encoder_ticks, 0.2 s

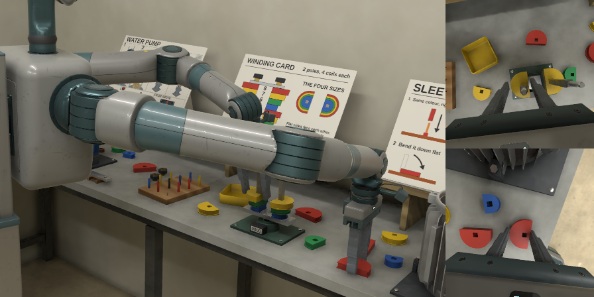R joints 86 61 -102 81 -90 75 -90, 623 -526 15, 0 0 -100, -94 -34 0, 53. L joints 94 -12 -100 83 79 -85 -69, 572 -194 102, 28 8 -96, 26 -97 0, 59. Torso joints 673. Base. Camera -483 -1404 707, 58 76 -29, 80 -60 5
3027,2746,892,2967,1026,2899,1021,53,3116,1916,906,2990,2945,1079,1261,59,673,0,0,2048

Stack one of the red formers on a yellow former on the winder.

3036,2749,895,2972,1029,2911,1021,43,3126,1918,916,2992,2954,1071,1258,59,673,0,0,2048
